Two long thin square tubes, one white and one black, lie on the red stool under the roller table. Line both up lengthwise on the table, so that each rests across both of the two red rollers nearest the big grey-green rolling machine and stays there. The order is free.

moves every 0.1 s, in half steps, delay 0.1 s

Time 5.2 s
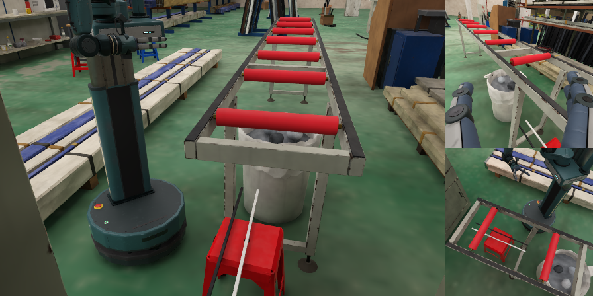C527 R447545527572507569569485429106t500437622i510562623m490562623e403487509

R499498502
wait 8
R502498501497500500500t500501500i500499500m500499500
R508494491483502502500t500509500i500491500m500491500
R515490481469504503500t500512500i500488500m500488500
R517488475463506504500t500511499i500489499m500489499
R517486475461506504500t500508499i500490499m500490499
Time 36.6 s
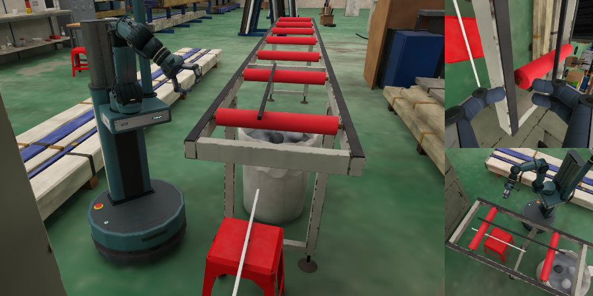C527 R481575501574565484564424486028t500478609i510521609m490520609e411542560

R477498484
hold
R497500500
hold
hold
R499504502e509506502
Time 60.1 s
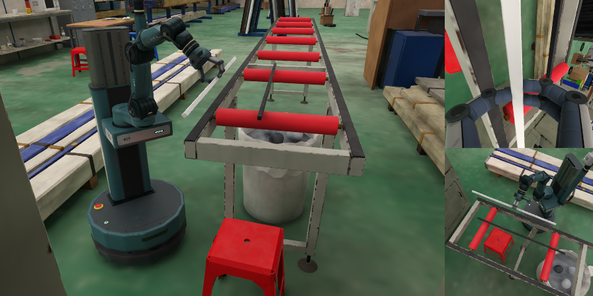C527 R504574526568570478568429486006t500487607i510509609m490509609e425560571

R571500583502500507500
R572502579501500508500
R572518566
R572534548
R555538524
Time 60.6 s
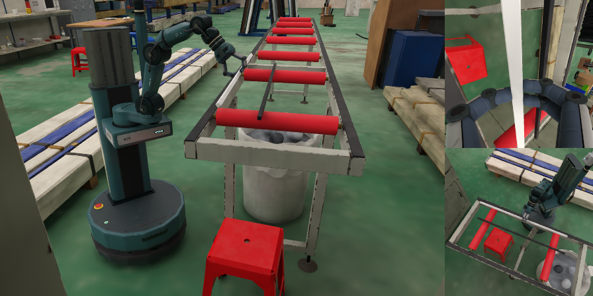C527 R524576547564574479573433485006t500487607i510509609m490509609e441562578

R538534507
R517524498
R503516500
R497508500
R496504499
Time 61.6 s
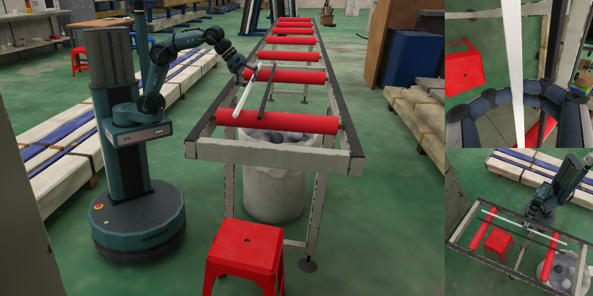C527 R534586550564574479572433485006t500488607i510509609m490509609e446563579

R497498500
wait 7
Rt500513491i500489494m500490494
Rt500504498i500497499m500497499
Rt500499500i500501500m500501500
Rt500498500i500502500m500502500
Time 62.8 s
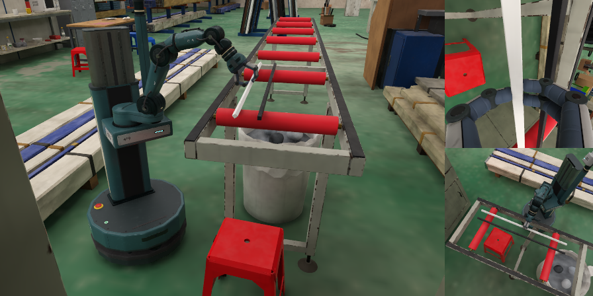C527 R534586550564574479573433485007t500487607i510509609m490509609e446563579

Rt500496500i500503500m500503500
Rt500496500i500505500m500505500
Rt500489501i500513500m500513500
Rt500492501i500511500m500511500
Rt500495500
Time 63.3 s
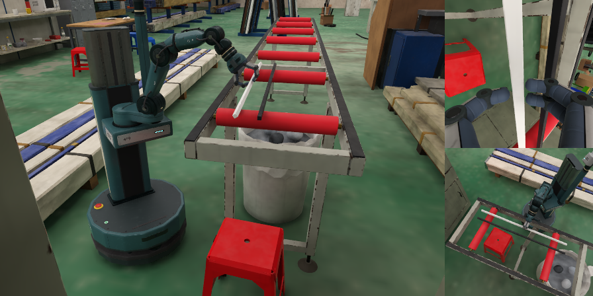C527 R534586550564574479573433485025t500479608i510518610m490518610e446563579

Rt500498500
hold
hold
R494494501t500501500
R483480505t500501500
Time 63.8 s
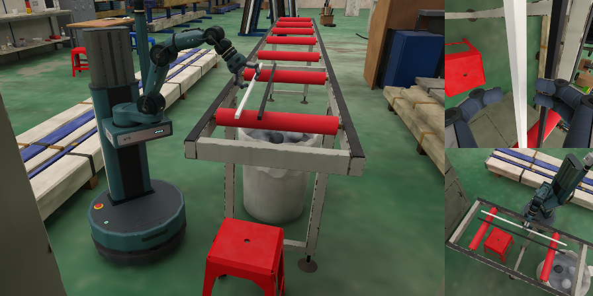C527 R534586550564574479573433485033t500475608i510523609m490523609e446563579

R468466508
R447452506
R428448501t500495500i500505500m500505500
R409458488501498493500t500493500i500506500m500506500
R398474477502496488500t500496500i500504500m500504500
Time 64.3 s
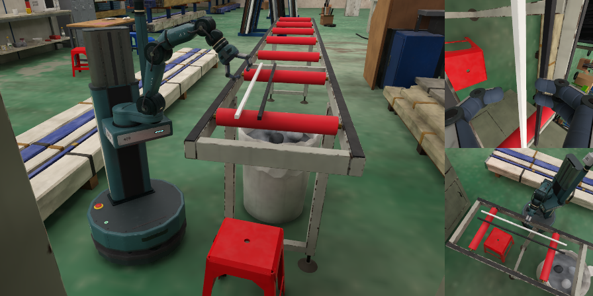C527 R524576551564574479572433485034t500475608i510524610m490524610e439561580

R393482470502496488500t500493503i500507503m500507503
R402484472502496491500t500498501i500503500m500503500
R427488479502498494500t500494505i500507507m500507507
R447492486501498496500t500494507i500507507m500507507
R458494489503498497500e458502482
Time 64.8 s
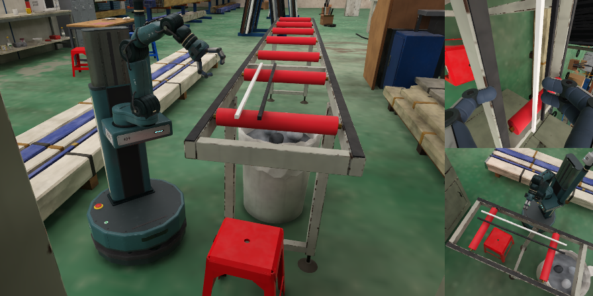C527 R499571544572567482566426486050t500467611i510532612m490532612e415560581

R459492487503498497500t500497503e444502455
R456492485501498496500t500497503i500503503m500503503e436500446
R452492487t500497503e437500457
R458494492500498497500e450500473
R477496497
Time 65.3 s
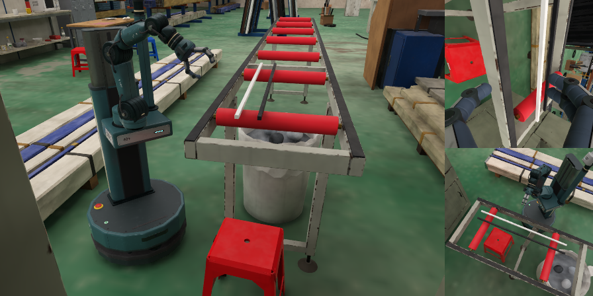C527 R488570540574565484564424486066t500460619i510540620m490540620e400560572

R494498501501500498500
hold
hold
hold
hold
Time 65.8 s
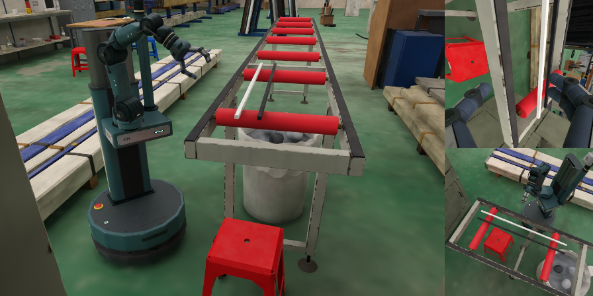C527 R486569540575564484563424486067t500459620i510541620m490541620e397560570

hold
hold
hold
hold
hold
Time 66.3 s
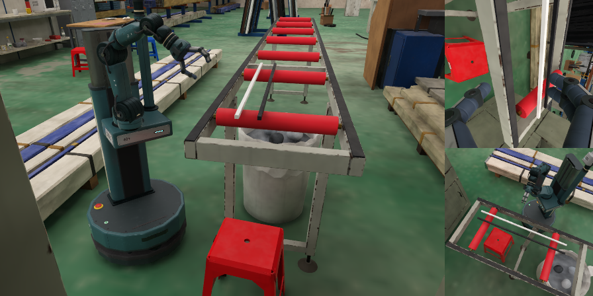C527 R486569540575564484563424486067t500459620i510541620m490541620e397560570

hold
hold
hold
hold
hold
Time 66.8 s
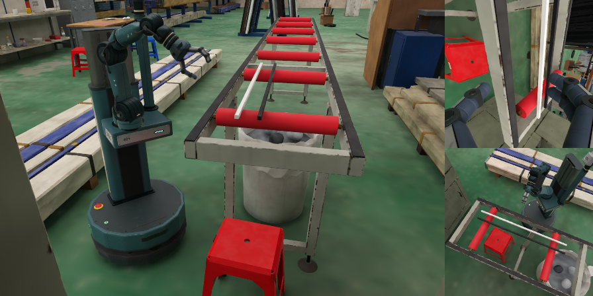C527 R486569540575564484563424486067t500459620i510541620m490541620e397560570

done
